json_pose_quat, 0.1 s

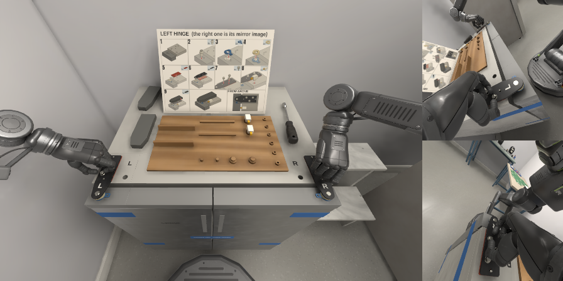R 389 -337 8, -6 1 -100, -98 21 6, 7, tips 18 31 106, 18 63 108, 6 44 74, -10 40 66, -21 39 59. L 394 332 7, 0 -6 -100, -13 99 -6, 7, tips 17 -31 107, 18 -63 108, 6 -43 74, -10 -40 66, -21 -39 60. Base. Head 0 43. Camera 128 0 467, 65 0 -76, 0 -100 0
{"right": {"position": [0.389, -0.337, 0.008], "rotation": [0.020, 0.627, -0.778, -0.023], "gripper": 0.007, "thumb": [0.018, 0.031, 0.106], "index": [0.018, 0.063, 0.108], "middle": [0.006, 0.044, 0.074], "ring": [-0.010, 0.040, 0.066], "little": [-0.021, 0.039, 0.059]}, "left": {"position": [0.394, 0.332, 0.007], "rotation": [0.002, 0.067, -0.997, 0.031], "gripper": 0.007, "thumb": [0.017, -0.031, 0.107], "index": [0.018, -0.063, 0.108], "middle": [0.006, -0.043, 0.074], "ring": [-0.010, -0.040, 0.066], "little": [-0.021, -0.039, 0.060]}, "base": [0.000, 0.000, 0.000], "head": [0.001, 0.751]}

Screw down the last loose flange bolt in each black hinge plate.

{"right": {"position": [0.390, -0.337, 0.006], "rotation": [0.021, 0.634, -0.773, -0.023], "index": [0.018, 0.062, 0.107], "middle": [0.006, 0.044, 0.073]}, "left": {"position": [0.394, 0.331, 0.005], "rotation": [-0.002, 0.072, -0.997, 0.031], "little": [-0.021, -0.039, 0.059]}}
